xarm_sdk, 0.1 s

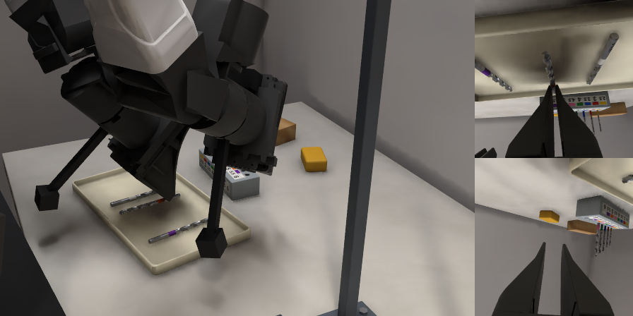R 440 -106 87, 71 48 -51, -58 81 -3, 17. L 361 -7 28, 66 4 -75, -6 100 0, 4. Camera 84 -642 417, 46 77 -44, 86 -52 0
right.set_servo_cartesian([440.1, -106.4, 86.6, -176.6, 59.0, -141.7])
right.set_gripper_position(198)
left.set_servo_cartesian([360.7, -6.7, 28.4, 179.7, 41.6, -176.6])
left.set_gripper_position(43)

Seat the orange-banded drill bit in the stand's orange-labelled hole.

right.set_servo_cartesian([440.4, -106.4, 86.6, -176.6, 59.0, -141.6])
left.set_servo_cartesian([363.6, -9.2, 41.1, 183.7, 37.3, -175.1])
left.set_gripper_position(0)
